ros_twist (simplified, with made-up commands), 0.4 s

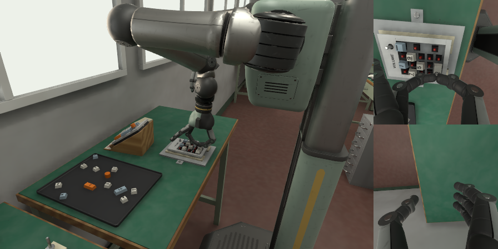R 414 -334 172, -1 0 -100, 1 100 0, 72, tips 0 -45 145, 23 44 147, 0 44 147, -23 44 147. L 282 41 48, 6 1 -100, -100 1 -6, 0, tips 0 10 129, 23 -103 129, 0 -6 131, -23 -102 129. Base. Camera 51 759 479, 33 -85 -41, -93 -38 3

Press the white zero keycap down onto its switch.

right_twist: {linear: {x: 0.000, y: 0.000, z: 0.000}, angular: {x: 0.00, y: 0.00, z: 0.00}}
right_gripper: {position: 0.072}
right_thumb: {thumb_x: 0.000, thumb_y: 0.000, thumb_z: 0.000}
right_index: {index_x: 0.000, index_y: 0.000, index_z: 0.000}
right_middle: {middle_x: 0.000, middle_y: 0.000, middle_z: 0.000}
right_ring: {ring_x: 0.000, ring_y: 0.000, ring_z: 0.000}
left_twist: {linear: {x: 0.000, y: 0.003, z: -0.001}, angular: {x: 0.00, y: 0.00, z: 0.00}}
left_gripper: {position: 0.000}
left_thumb: {thumb_x: 0.000, thumb_y: 0.001, thumb_z: -0.003}
left_index: {index_x: 0.000, index_y: 0.010, index_z: 0.010}
left_middle: {middle_x: 0.000, middle_y: 0.008, middle_z: -0.005}
left_ring: {ring_x: 0.000, ring_y: 0.015, ring_z: 0.012}
cmd_vel: {linear: {x: 0.000, y: 0.000}, angular: {z: 0.000}}
